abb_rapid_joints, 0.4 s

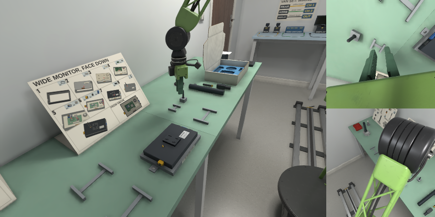R joints 9 41 107 1 32 -24, 820 -119 896, 0 1 -100, -25 97 1, 22. Torso joints 637. Base. Camera 810 582 1246, 11 -84 -52, -99 -9 -8
MoveAbsJ [9.0,41.2,107.2,0.9,31.7,-24.1], vmax, fine, tool0;
g_MoveTo 22.0;
Set_torso [636.7];
Set_base [0.0,0.0,0.0];

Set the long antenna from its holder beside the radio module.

MoveAbsJ [14.9,41.7,106.2,0.4,32.2,-43.8], vmax, fine, tool0;
Set_base [0.1,0.1,0.0];
